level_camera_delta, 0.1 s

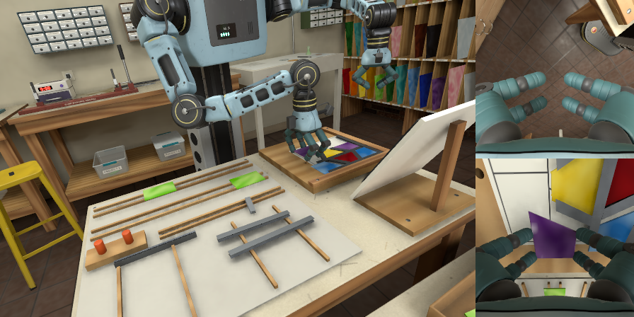R 149 333 663, 0 100 0, 41 0 -91, 49, tips 19 -33 117, 19 33 117, -19 33 117, -19 -33 117. L 427 232 883, 0 100 0, -94 0 35, 20, tips 19 18 109, 19 -18 109, -19 -18 109, -19 18 109. Base. Camera 1211, -6 43 90, 99 13 0

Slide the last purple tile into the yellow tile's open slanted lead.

R499512500500501500485t500503500i500495499m500494499r500505499 L500500500500500500501t500500500i500500500m500500500r500500500 B500500500
